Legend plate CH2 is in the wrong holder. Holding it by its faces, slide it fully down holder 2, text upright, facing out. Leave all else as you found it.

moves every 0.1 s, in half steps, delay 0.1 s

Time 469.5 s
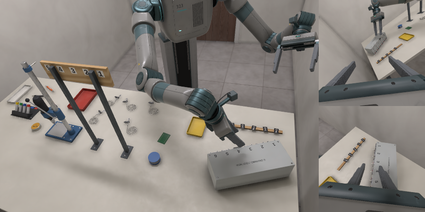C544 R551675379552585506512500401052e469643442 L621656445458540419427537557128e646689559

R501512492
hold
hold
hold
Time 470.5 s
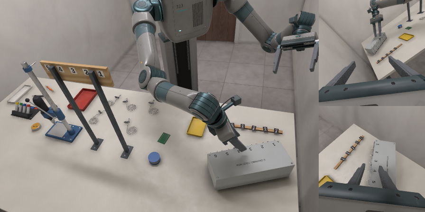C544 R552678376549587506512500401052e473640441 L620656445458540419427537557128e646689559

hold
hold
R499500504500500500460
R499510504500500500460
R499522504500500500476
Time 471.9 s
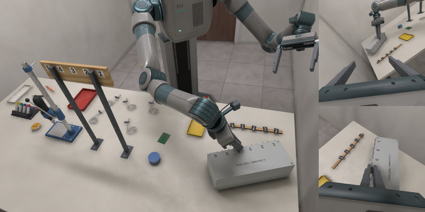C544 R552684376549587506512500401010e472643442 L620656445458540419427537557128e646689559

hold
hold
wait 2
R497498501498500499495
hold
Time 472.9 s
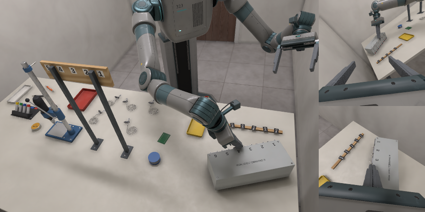C544 R552683376549587506512500401000e472643442 L620656445458540419427537557128e646689559

R499470502
R499470502
R507472504501500498500
R521474507501500496500
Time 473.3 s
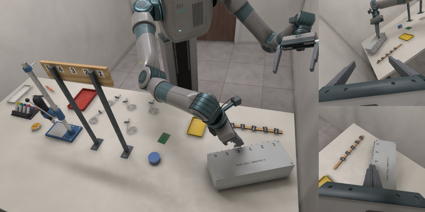C544 R552679376549587506512499401000e472641441 L620656445458540419427537557128e646689559

R545478509501500492500
R566484512502500488500
R580492514503500486500e559498507
R586502514501500484500e564504509
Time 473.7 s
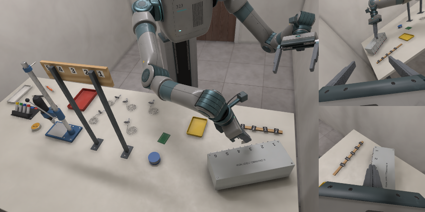C544 R561675377554584507513500401000e476639441 L620656445458540419427537557128e646689559

R576510513501500485500
R554518510499500489500
R530516506500500494500
hold
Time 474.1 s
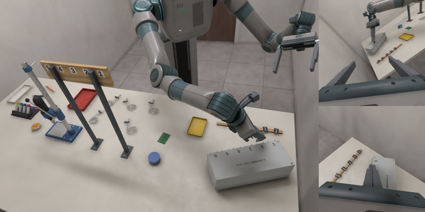C544 R572677379560580508513500401000e485641443 L621656445458540419427537557128e646689559

hold
hold
hold
R497502503
R497508503499500497500
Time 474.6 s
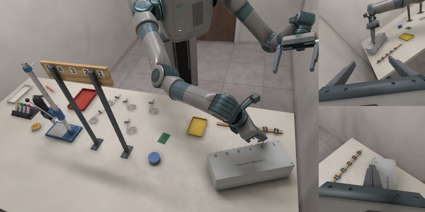C544 R574679379561579508513500401000e486641443 L620656445458540419427537557128e646689559

R496508501
R496504499
R494500498499500502500
R494500500501500504500
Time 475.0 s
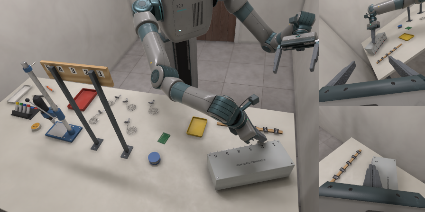C544 R574680379561579508513499401000e485642444 L620656445458540419427537557128e646689559

R496502501498500512500
R499502502499500516500
R501504503495500520500
R501506503496500518500
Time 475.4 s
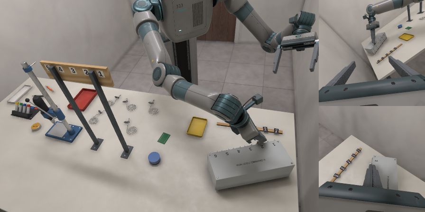C544 R574681379555583507513500401000e488639443 L620656445458540419427537557128e646689559

R501510504
R499512504
R499512504
R497510503500500500500
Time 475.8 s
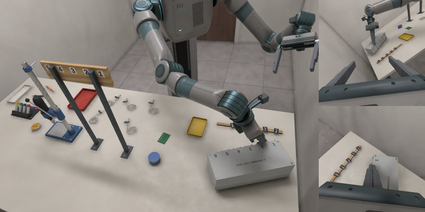C544 R574683379550586506513500401000e491637443 L621656445458540419427537557128e646689559

R497506501
hold
hold
hold
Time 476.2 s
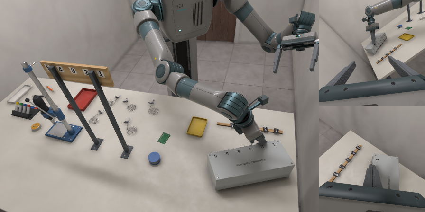C544 R574684379550587506513500401000e491637444 L621656445458540419427537557128e646689559

R499500502500500500520
hold
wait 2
R497496503
R497488503
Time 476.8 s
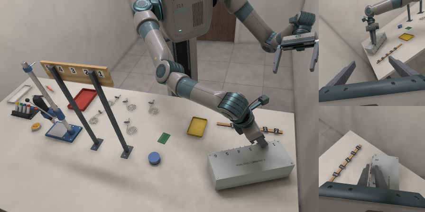C544 R574684379549587506513500401020e492637444 L621656445458540419427537557128e646689559

R496476505
R493456508
R487440513
R478430520
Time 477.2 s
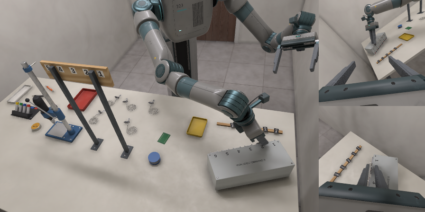C544 R574681379549587506513500401020e491636443 L621656445458540419427537557128e646689559

R470430528
R467442529
R468458527
R478478520e487510500
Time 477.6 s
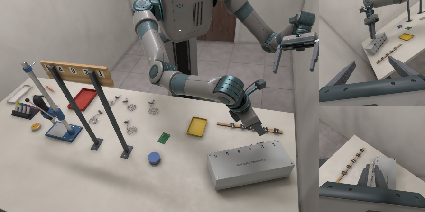C544 R570669383549587506513499401020e484636441 L620656445458540419427537557128e646689559

R490490511
hold
hold
hold
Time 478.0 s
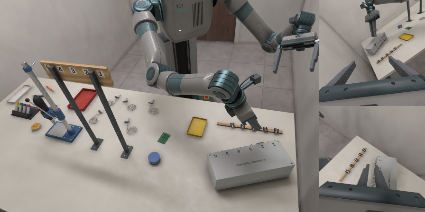C544 R568667385550587506513500401020e481638441 L620656445458540419427537557128e646689559

hold
hold
hold
hold
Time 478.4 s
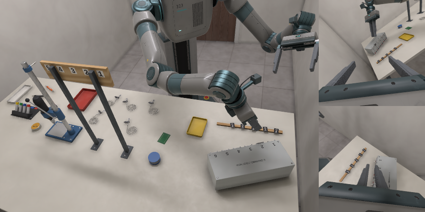C544 R568667385550587506513500401020e482638441 L620656445458540419427537557128e646689559

hold
hold
hold
hold
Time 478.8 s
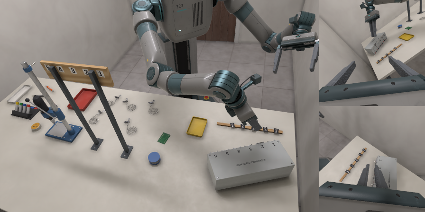C544 R568667385550587506513500401020e482637441 L620656445458540419427537557128e646689559

done
